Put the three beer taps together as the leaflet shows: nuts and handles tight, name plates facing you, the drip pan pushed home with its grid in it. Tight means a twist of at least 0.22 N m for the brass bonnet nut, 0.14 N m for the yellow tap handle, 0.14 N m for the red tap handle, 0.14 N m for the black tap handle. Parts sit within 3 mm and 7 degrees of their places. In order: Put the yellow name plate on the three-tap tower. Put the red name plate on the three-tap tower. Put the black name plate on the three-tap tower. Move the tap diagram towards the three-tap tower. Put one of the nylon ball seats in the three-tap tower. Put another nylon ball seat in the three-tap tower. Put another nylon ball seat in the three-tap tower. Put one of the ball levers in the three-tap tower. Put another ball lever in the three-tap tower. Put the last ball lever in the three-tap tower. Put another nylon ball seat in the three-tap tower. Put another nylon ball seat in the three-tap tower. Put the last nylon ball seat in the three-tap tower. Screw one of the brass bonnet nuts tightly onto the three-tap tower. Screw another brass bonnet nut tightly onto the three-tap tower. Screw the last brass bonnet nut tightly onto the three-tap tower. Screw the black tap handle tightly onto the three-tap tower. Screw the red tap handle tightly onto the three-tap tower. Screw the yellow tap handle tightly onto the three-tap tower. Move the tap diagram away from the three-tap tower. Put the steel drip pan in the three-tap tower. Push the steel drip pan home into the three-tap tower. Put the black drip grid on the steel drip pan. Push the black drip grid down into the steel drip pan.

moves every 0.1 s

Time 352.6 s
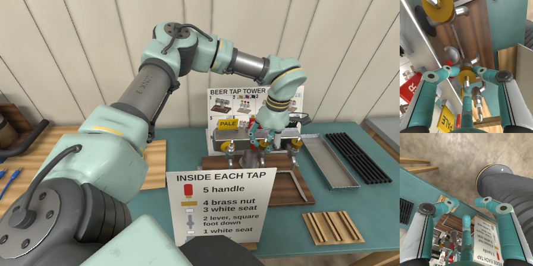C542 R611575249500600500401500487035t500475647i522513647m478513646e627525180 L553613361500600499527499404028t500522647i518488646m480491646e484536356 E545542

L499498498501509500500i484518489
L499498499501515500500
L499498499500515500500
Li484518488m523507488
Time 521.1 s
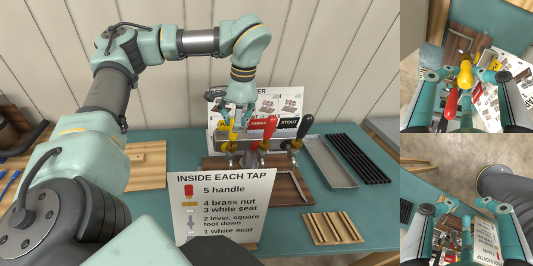C542 R612575249500600500401500487035t500475647i522513647m478513646e628526181 L525590359500600500425500566025t500520646i518489646m482490646e455538358 E545542

L499498499500577500500
L499498499500577500500
L499497499500576500500
L499498499500577500500
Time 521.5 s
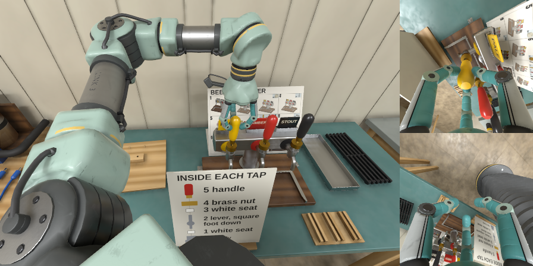C542 R612575249500600500401500487035t500475647i522513647m478513646e628525181 L525590359500600500499500600025t500520646i518489646m482490646e455533357 E545542

L499498499500577500500t500488494i483511490m520508489
L499498499500577500500
L499498499500576500500
L499498499500576499500
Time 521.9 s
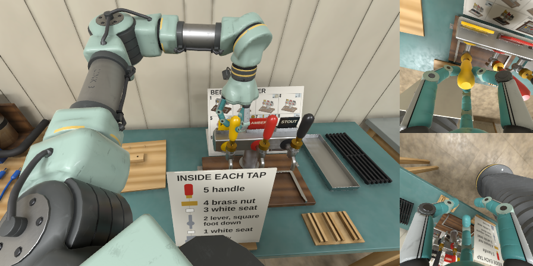C542 R612575249500600500401500487035t500475647i522513647m478513646e628525181 L525590359499600500573500568025t500520645i518489646m482490646e455531357 E545542

L499497499500577499500
L499498499500577499500
L499498499500577500500
L499498499500577500500i484512491m521506490
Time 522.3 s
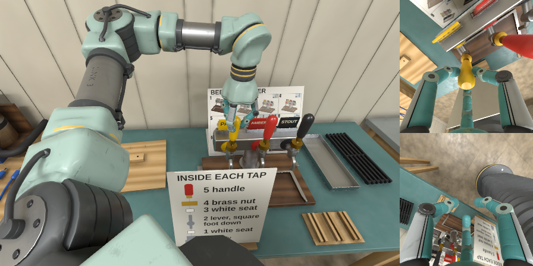C542 R612575249500600500401500487035t500475647i522513647m478513646e628525181 L525590359500600500600500492025t500520646i516487646m481492646e455529356 E545542

L499497499500577500500i486514491m523504489
L499497500500577500500i488517491m523500490e503491498
L499497500500573500500i490520491m524498491
L500497501500554499500i491523490m522495491
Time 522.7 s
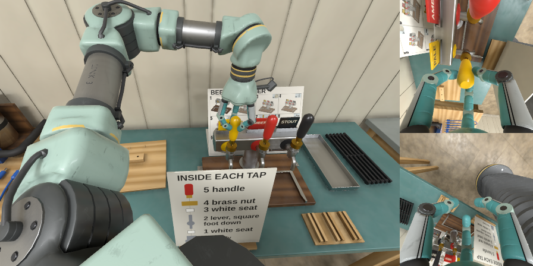C542 R612575249500600500401500487035t500475647i522513647m478513646e628526181 L525590359499600499562500422023t500520645i512482645m483496645e455527356 E545542

L501497501501532499500t500487494i493526490m520495492
Li495528491m518496493
Lm514501494
Li497525492m509506495
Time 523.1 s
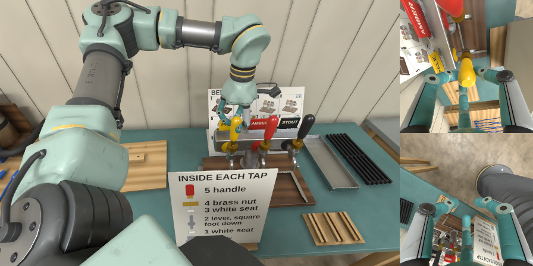C542 R612575249500600500401500487035t500475647i522513647m478513646e629526181 L525591360500600500539500408022t500523646i510484644m492487643e455526355 E545542

L503497498m506508496
Lt500492497i496509496m503504498
Lt500499500i501500500m501499500
Lt500501500i502499500m500499500
Lt500503500i503500500m499499500
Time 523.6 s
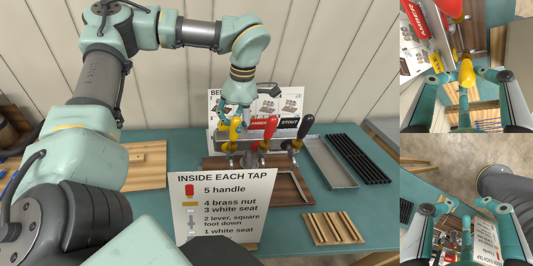C542 R612575249500600500401500487035t500475647i522513647m478513646e628526181 L525590360500600500538500407025t500524646i509482644m489486644e455526355 E545542

Lt500504500i504500500m498499499
L501499499500500500500t500504500i504500500m499499499
Lt500501500
Lm501500499
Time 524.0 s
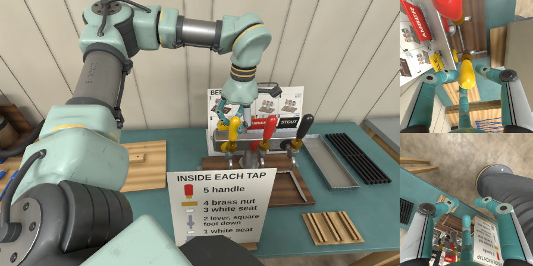C542 R612575249500600500401500487035t500475647i522513647m478513646e628526181 L525590360500600500538500407033t500528646i514481645m485483645e455526355 E545542

Lm502500498
hold
L499492499
L499479498m502501499
L498466495
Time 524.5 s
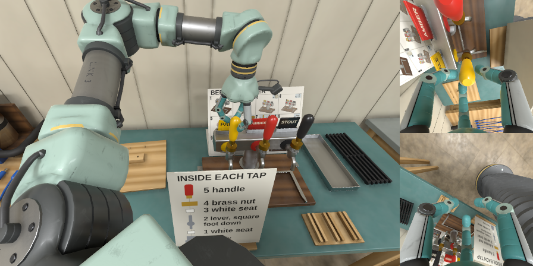C542 R612575249500600500401500487035t500475647i522513647m478513646e628526181 L525589360500600500538500407033t500527646i515481645m486483643e455525355 E545542

L496457488
L490456475m500501500
L484461459i505501501m494501502
L480469450i507503501m491501503
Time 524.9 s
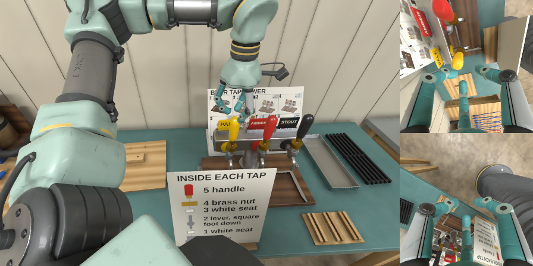C542 R612575249500600500401500487035t500475647i522513647m478513646e628526181 L523574352500600500538500407033t500527646i517482645m485484644e452519352 E545542

L480478451t500501500i507503501m491501503
L484486462i505503501m494501502e492491494
L490493477i503502501m496501501
Li502501501
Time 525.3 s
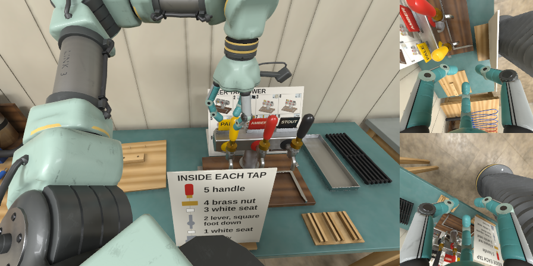C542 R612575249500600500401500487035t500475647i522513647m478513646e628526181 L518570341500600501538500407039t500528646i523486646m477486646e449516351 E545542

hold
hold
hold
B499500501
B495504510
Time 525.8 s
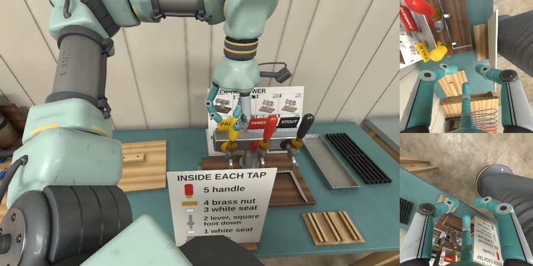C542 R612575249500600500401500487035t500475647i522513647m478513646e628526181 L518570340500600500538500407039t500528646i524485647m476486646e448515350 E545542

B486510526
B476516545
B469520558
B465522564
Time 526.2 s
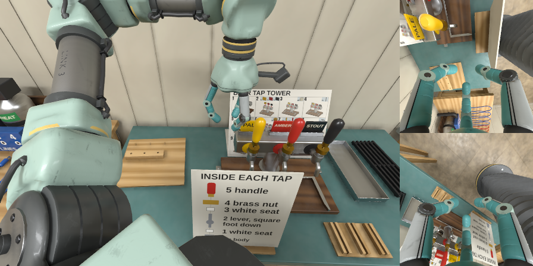C542 R610575249500600500401500487035t500475647i522513647m478513646e626525181 L517570340499600500538500407039t500528646i524486647m476486646e445515350 E545542

B465522563
B470519555
B479514540
B489507521
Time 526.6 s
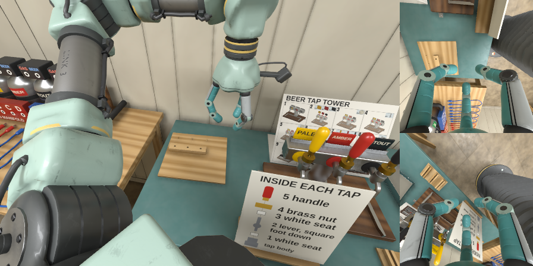C542 R613574249501600500401501487035t500475647i522513647m478513646e631526181 L519570340501600500538500407039t500528646i524486647m476486646e452515350 E545542

hold
hold
hold
hold
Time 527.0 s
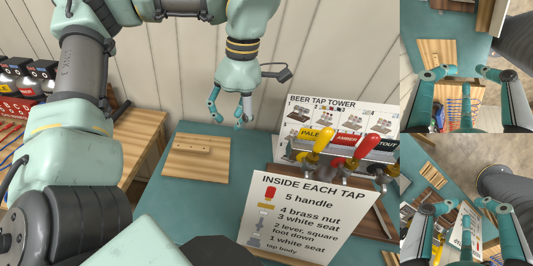C542 R612576249500600500401500487035t500475647i522513647m478513646e627526181 L519570340499600500538500407039t500528646i524486647m476486646e448515350 E545542

hold
hold
hold
hold
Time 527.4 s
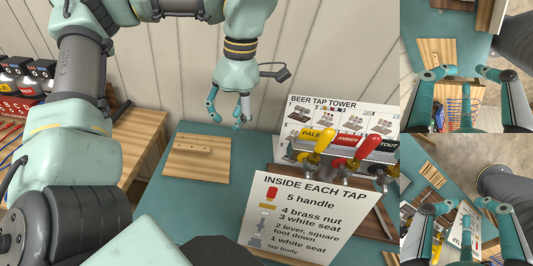C542 R612575249500600500401500487035t500475647i522513647m478513646e629526181 L518570340500600500538500407039t500528646i524486647m476486646e449515350 E545542

L512502493499504500500t500502500i502500500m498499500
R500499499 L523504485497508500500t500510500i509495500m491495500
L536507476495514501500
L546510470494518501500i507496500
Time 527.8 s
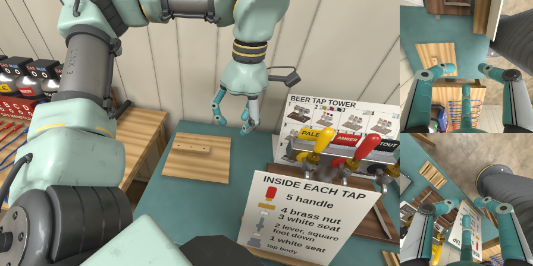C542 R612575249500600500401500487035t500475647i522513647m478513646e628526181 L523571337500600498531498405053t500535646i530483647m471483646e454515351 E545542

L553512466493521501500
L555513464492522500500
L556513464492523499500
L555512464491523498500
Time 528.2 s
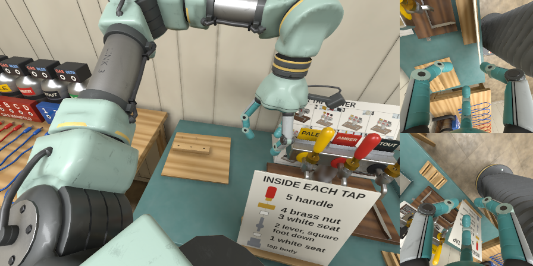C542 R612575249500600500401500487035t500475647i522513647m478513646e628525181 L540575326497599490509490401059t500538646i533481647m468481646e474515351 E545542

L555512465491523498500
L553512466491522498500
L546511470493517498500
L536508476495512498500
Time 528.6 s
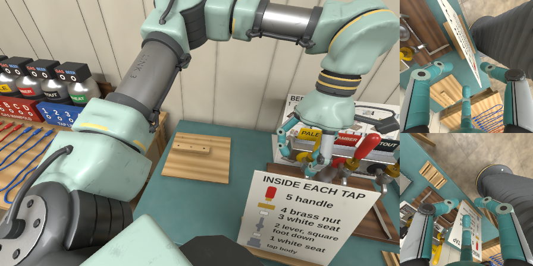C542 R611575249500600500401500487035t500475647i522513647m478513646e628525181 L557579316495598482485481403060t500538646i533481647m468481646e493519348 E545542

L522505484497507498500
hold
L502500497
hold
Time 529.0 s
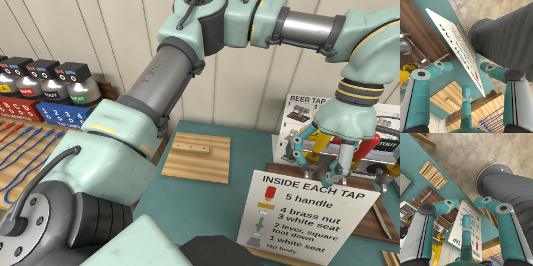C542 R611575249500600500401500487035t500475647i522513647m478513646e627525181 L563581312495598480478479405060t500538646i533481647m468481646e499520347 E545542

hold
hold
hold
hold
L498499501
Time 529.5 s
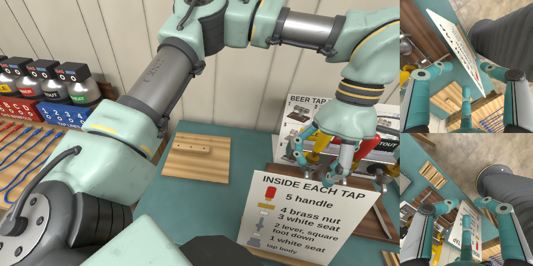C542 R611575249500600500401500487035t500475647i522513647m478513646e627525181 L564581312495598479478479405060t500538646i533481647m468481646e499520346 E545542

L497499501
hold
hold
hold
hold
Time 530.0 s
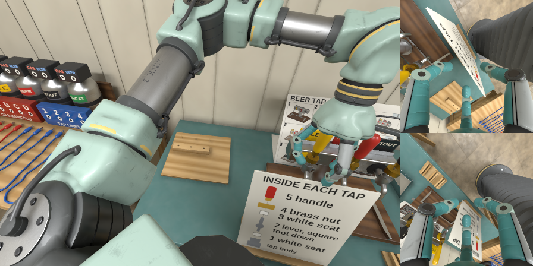C542 R611575249500600500401500487035t500475647i522513647m478513646e628525181 L563581312495598479478479405060t500538646i533481647m468481646e499521347 E545542

L498507499
L497515498t500496500i496503500m503502500
L497523497t500495500m504503500
L497524497t500499500i499501500m500501500
